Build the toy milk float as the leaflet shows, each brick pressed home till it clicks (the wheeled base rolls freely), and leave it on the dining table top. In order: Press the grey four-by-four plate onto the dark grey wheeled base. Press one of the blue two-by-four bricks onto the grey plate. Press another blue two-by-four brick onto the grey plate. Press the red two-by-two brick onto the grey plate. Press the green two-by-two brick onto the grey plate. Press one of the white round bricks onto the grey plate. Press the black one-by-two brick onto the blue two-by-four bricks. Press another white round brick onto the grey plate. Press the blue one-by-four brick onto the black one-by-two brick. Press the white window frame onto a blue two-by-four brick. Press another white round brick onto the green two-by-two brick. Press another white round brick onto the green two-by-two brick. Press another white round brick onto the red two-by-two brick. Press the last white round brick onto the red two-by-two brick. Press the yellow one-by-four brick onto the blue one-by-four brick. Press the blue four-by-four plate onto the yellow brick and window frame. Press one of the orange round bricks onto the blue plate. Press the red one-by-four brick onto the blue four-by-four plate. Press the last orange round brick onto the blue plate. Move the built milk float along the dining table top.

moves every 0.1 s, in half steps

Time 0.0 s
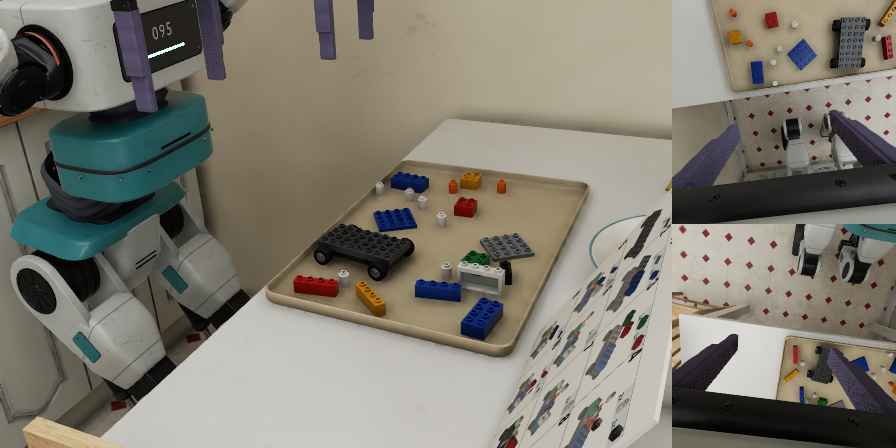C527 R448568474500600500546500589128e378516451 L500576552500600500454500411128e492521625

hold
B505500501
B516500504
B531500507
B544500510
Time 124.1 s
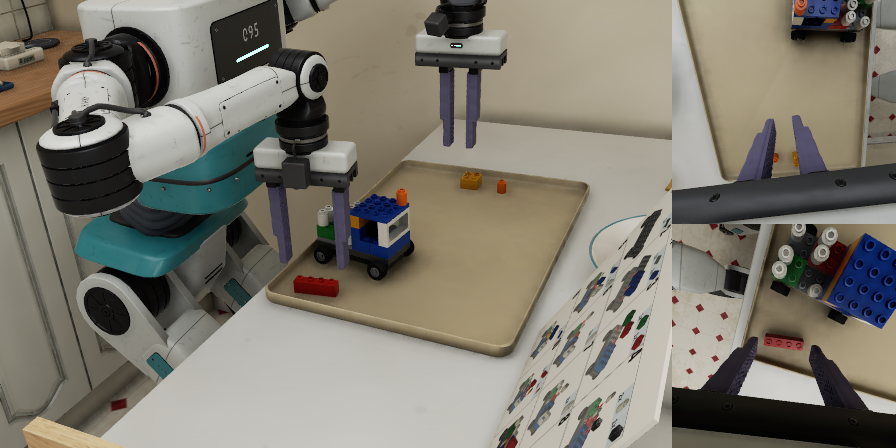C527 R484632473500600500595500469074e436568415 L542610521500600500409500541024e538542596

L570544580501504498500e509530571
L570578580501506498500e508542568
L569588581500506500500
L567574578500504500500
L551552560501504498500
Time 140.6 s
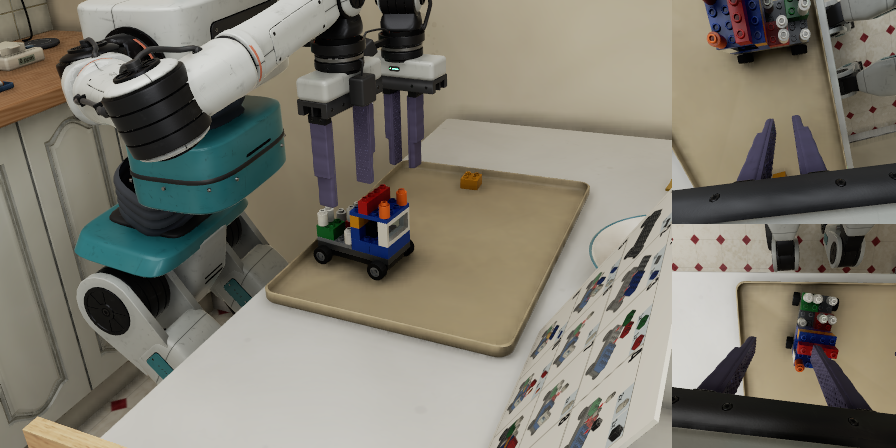C527 R497609481500600499558501582079e453557422 L521618525500600499418501557024e538542598

R538510580 L518552579
R524518552 L511532551
R510514524 L504514525
R503504506
L502500501
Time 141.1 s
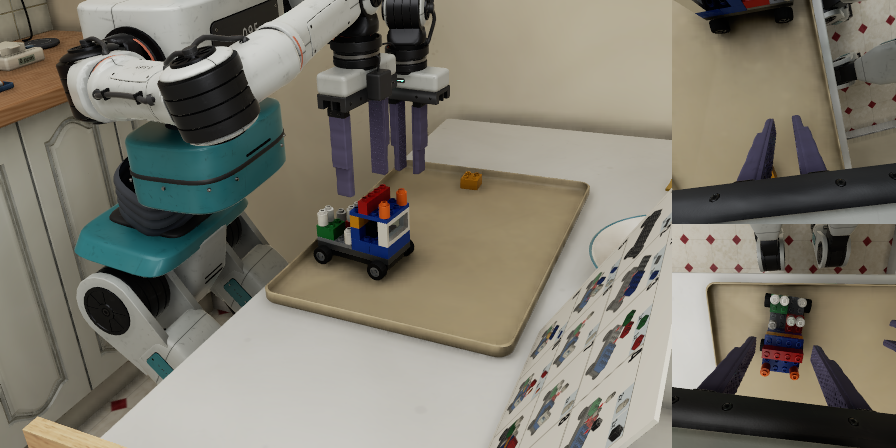C527 R503612493500600500558500582079e465557430 L524626537500600500418500558024e539547610

R500500500500498500500
hold
hold
hold
R501524498
R501550498
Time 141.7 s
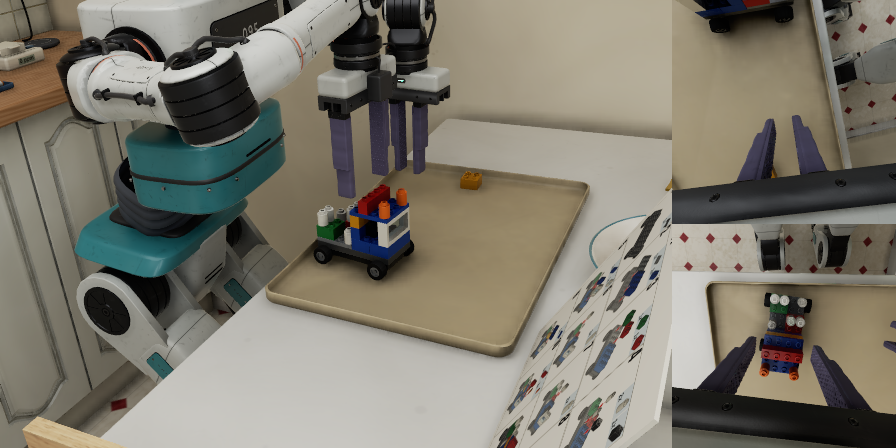C527 R503614493500600500557500582079e465558430 L524626538500600500418500557024e539547610

R501568498
R500576500e497534494
R500576500e495532493
R500568500
R500550500
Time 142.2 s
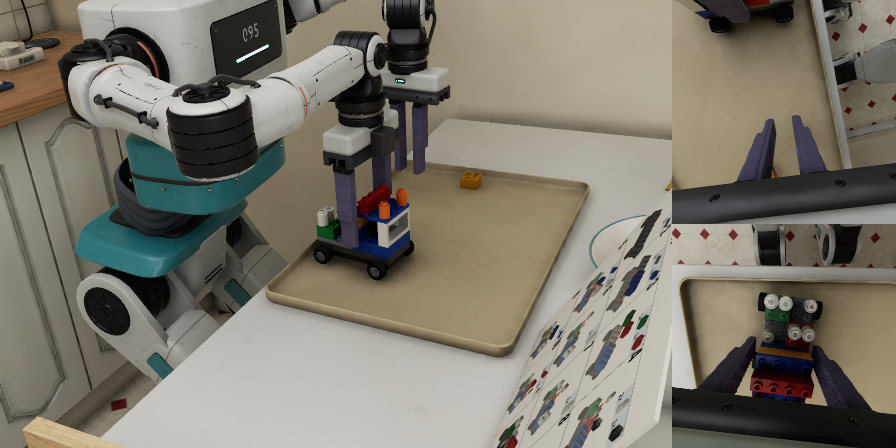C527 R503632493500600500557500582079e464567429 L524626537500600500418500557024e539547610

R500530500
R500512500
hold
hold
R500500500500500500474
hold
